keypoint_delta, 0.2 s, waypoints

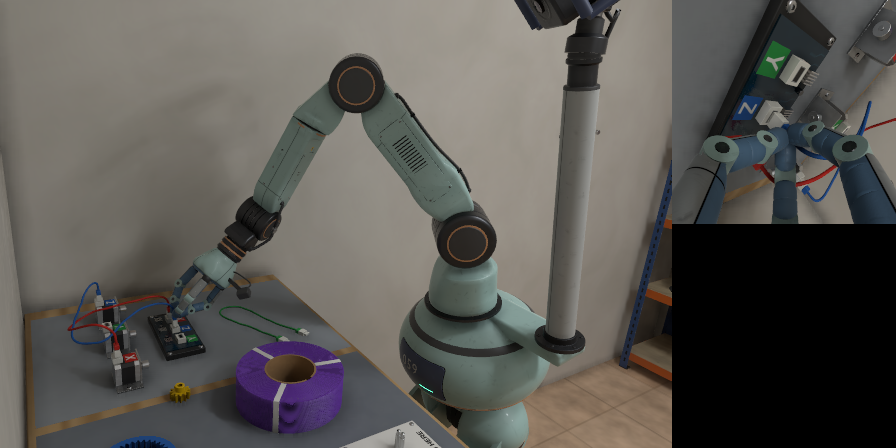R -293 495 950, -59 74 -33, -63 -68 -39, 0, tips 0 -4 145, 9 6 147, -7 5 147. Base. Camera 552, 2 29 96, 100 -6 0

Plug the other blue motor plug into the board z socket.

R502510502499500499499499499t500501500i492494496m507495496 B500500500
